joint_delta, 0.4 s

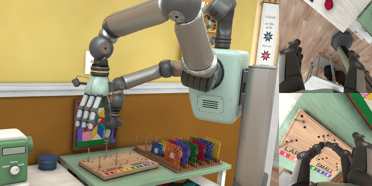R joints 86 24 -107 79 -67 -11 -141, 625 -149 121, 20 -4 -98, 28 -96 10, 1, tips 0 -11 145, 23 78 145, 0 8 146, -23 86 142. L joints 12 124 -8 130 -71 29 -141, 341 445 383, 0 0 -100, 0 -100 0, 126, tips 0 76 145, 23 -74 147, 0 -74 147, -23 -74 147. Torso joints 829. Base. Camera -209 1370 635, 40 -91 -14, -91 -41 8

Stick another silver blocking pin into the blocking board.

R490488494480512495492499t500507497i500500500m500489495r500503498 L500500500501500500500500 B500500500
